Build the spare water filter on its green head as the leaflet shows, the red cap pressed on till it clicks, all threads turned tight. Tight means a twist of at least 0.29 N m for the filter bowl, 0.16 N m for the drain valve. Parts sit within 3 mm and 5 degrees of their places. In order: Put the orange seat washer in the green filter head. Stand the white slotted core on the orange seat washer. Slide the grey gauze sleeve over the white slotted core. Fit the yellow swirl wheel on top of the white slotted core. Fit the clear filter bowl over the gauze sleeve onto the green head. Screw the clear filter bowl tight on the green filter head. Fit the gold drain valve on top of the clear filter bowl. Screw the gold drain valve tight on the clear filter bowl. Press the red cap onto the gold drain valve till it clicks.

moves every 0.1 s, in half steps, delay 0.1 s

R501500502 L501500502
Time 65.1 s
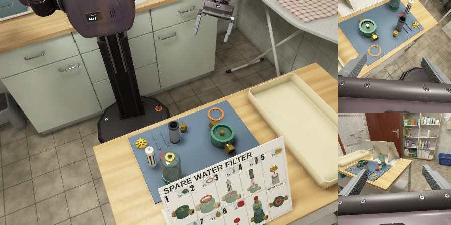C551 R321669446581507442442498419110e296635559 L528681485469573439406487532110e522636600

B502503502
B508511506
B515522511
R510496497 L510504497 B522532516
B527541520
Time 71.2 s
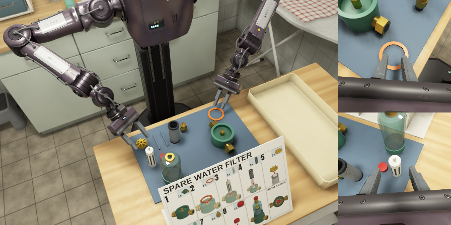C551 R460727397556571457438500421056e358654463 L537751455460577449422500562026e603665547

L486528482
L486522487
L491514491498500501512
L496506497
hold
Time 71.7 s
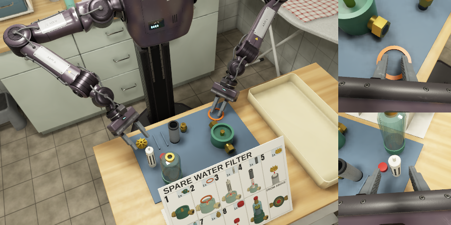C551 R460727397556571457438500421056e358654463 L534757451460576449422500562026e603670541

hold
hold
L500486500500498500500
L501468497500496500500
L502448490500490500500
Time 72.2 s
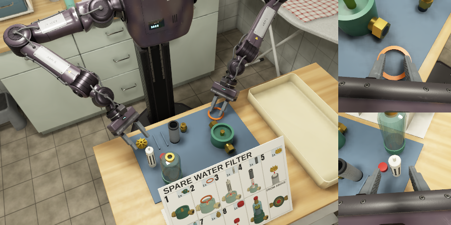C551 R460727397556571457439500421056e358654463 L534755450460576449421500561036e603670541

L504434478500486500500
L506434454500482500500
L506442432500478500500
L508456415500476500500
L509472408500476500500
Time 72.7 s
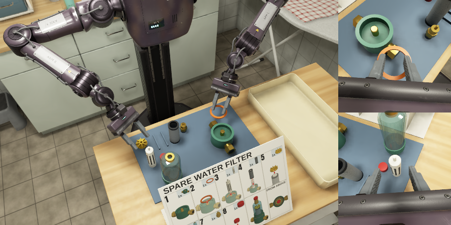C551 R460727397556571457438500421056e358654463 L535739438469576443412500548036e603668536

L506488411500478500500
L505500423500482500500
L505510448499488498500
L505514470499492498500
L503516489
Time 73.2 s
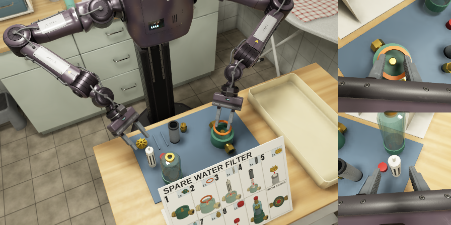C551 R460727397556571457438500421056e358654463 L536739418479577439405500533036e599672519

L502512499
L501508502
L499502503
Le500494496
hold
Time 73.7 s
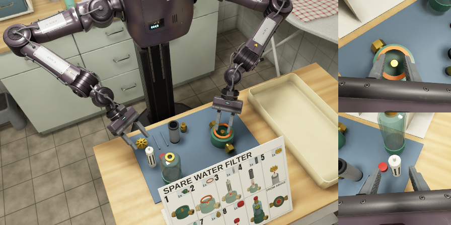C551 R460727397556571457439500421056e358654463 L537741417480577439405501532036e598674517

hold
hold
L502506504
L502512504
L502514504
L501510502
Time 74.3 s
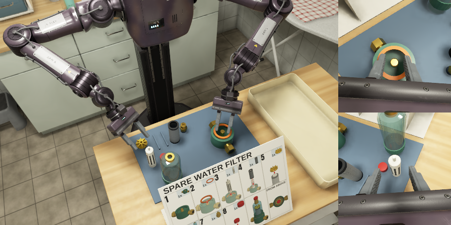C551 R460727397556571457439500421056e358654463 L537743417480577439405501532036e598674517

L499506503
hold
hold
hold
R509508495 L501506502
R519518488 L501512502
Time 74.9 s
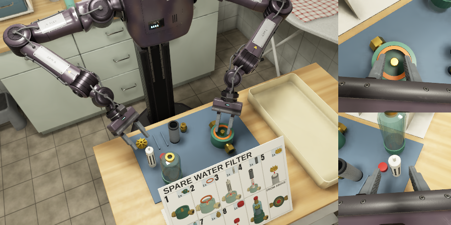C551 R460727397556571457439500421056e358654463 L537744417480577439405501532036e598674517

R528530481 L501514502
R534540474 L501508502500500500490
R533540476 L501504502
R527532482
R519520488 L500500504
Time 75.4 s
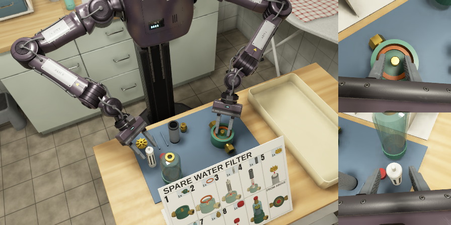C551 R467736391556571457439500421056e364664455 L537747417480577439405500532036e598675517

R512512494
R505506497
hold
hold
R499498503500500500467
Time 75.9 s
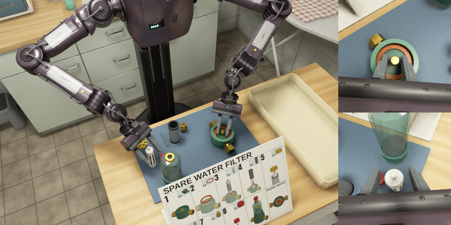C551 R470740389556571457439500421056e367667452 L537747417480577439405501532026e598675517

hold
hold
hold
hold
hold
hold
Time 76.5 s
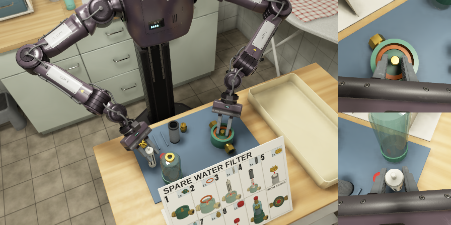C551 R470740389556571457439500421029e367667452 L537747417480577439405500532026e598675517

hold
R502498504498500501492 L501496502
L501484502
L501472502500498500540
L502466504500498500540
L506466508498498501540
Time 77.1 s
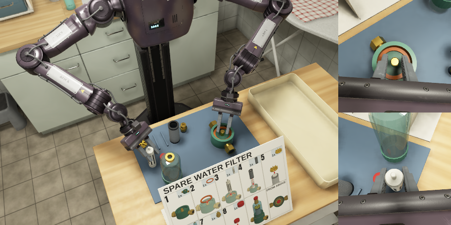C551 R470740389556571456439500421029e367667452 L537743417480577439405500531026e598674517

L519468519496494502540
R499494503 L538470534496488500535
R499480503 L556472548496482500500
R501466502 L566476558494478501500
R504464503 L568480562492476502500
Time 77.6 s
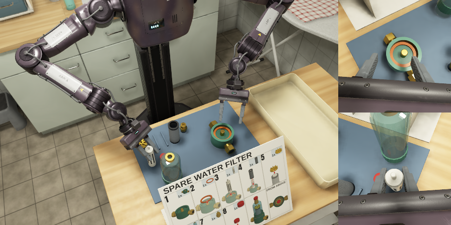C551 R470737389556571456439500421029e366667453 L547735425487574434402501520066e602670527

R510466506 L563484557492478502500
R529468512 L551488543495484503500
R553468520500498500500e526512471 L536492531498490501500
R577470528500494500500 L523496519498494501500
R593468536500492500500 L515498512
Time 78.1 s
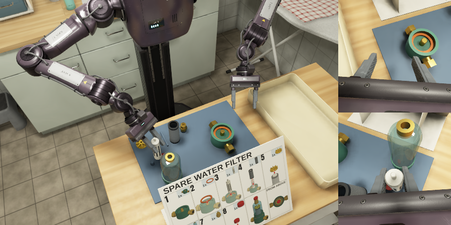C551 R479729392556570457439500420029e368667450 L560732437497571430400500505070e604662548

R600470541500492500500 L506498508500498500500
R601472543500494500500
R602474540500494500500
R602476540500492500500
R602480542500492500500e596516455
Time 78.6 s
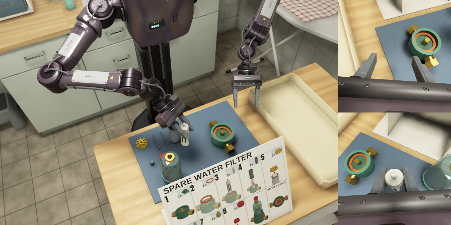C551 R507721402559571461445500416029e387676436 L562732438497571429400500504070e604661550

R600484541500492500500
R600488541500492500500
R598494542500494500500
R584502536500494500500
R564510528
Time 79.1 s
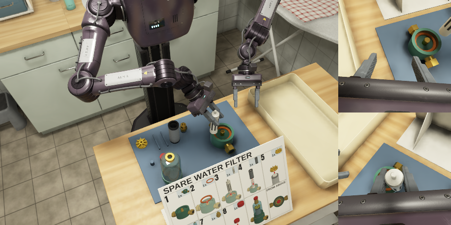C551 R535719413561571465451500413029e415680427 L562732438497571429400500504070e604661550

R535520516501498497500
R513524507
R499524503
R496518500
hold
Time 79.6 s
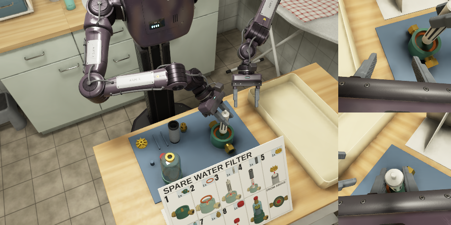C551 R542724416562571467452500412029e423682428 L562732438497571429400500504070e604661550

hold
hold
hold
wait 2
L496498500
hold
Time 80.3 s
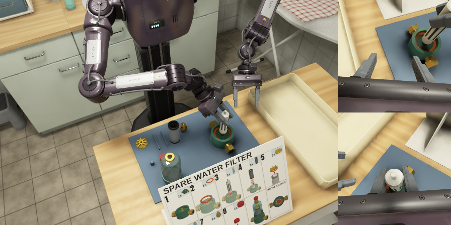C551 R542724416563570466452500412029e423683428 L562732438497571429400500504070e603661550

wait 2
R496502502
R496496502
R496490502
R498486501
hold
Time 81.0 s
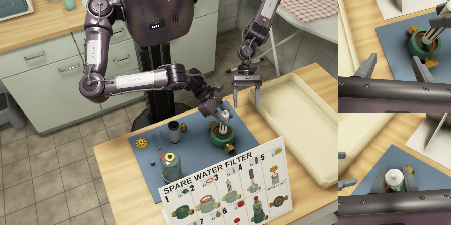C551 R542724416562571467452500412029e423682428 L562732438497571429400500504070e604661550

R496494502
hold
hold
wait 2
R496498500
hold
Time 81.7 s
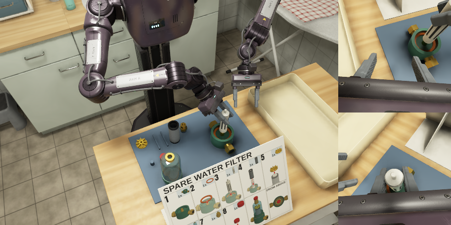C551 R542723416562571467453500412029e423682427 L562732438497571429400500504070e604661550

hold
hold
R496504500
R496510500
R496512500
R496510502
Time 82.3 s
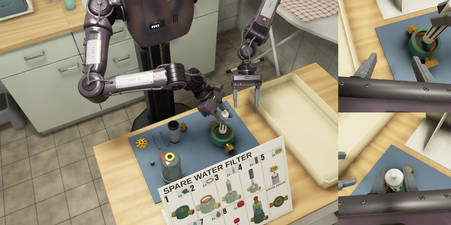C551 R542724416562571467452500412029e422682428 L562732438497571429400500504070e604661550

hold
R496500502
hold
hold
R496510502
R496520502
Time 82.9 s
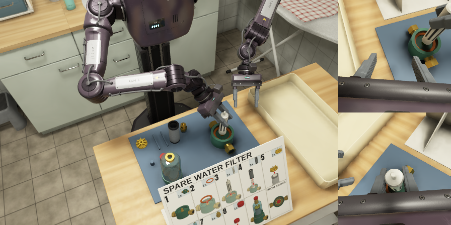C551 R542725416562571467452500412029e422683428 L562732438497571429400500504070e604661550

R496520502
R498514501498500501527
hold
hold
hold
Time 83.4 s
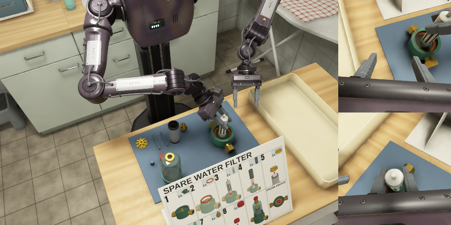C551 R542730416562571466452500412029e421684429 L562732438497571429400500504070e604661550

hold
hold
R495496503
R488488506
R477478512500498500516
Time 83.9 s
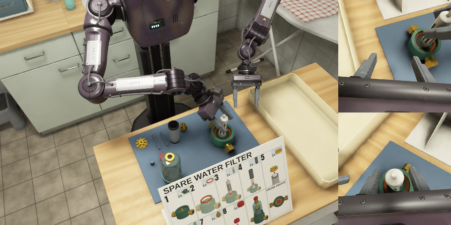C551 R541730416562571466452499412056e421684429 L562732438497571429400500504070e604661550

R459466517
R440462519500498500500 L494498501
R419470517500496500500 L479496499499502498500
R403484516 L459492499499506498500
R394496512502496499500 L433488496500512500500
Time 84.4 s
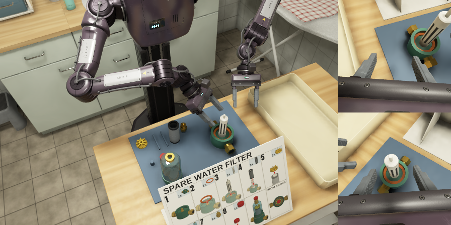C551 R529722420563571467454499411072e409681429 L560732438497571429400500504070e604662549

R395504509502494499500 L411484494500516500500
R397510506500494500500 L395484493500518500500e499520433
R399516505500494500500 L388484492500520500500
R398520503500494500500 L387484490500522500500
R397522501500494500500 L385486491500524500500
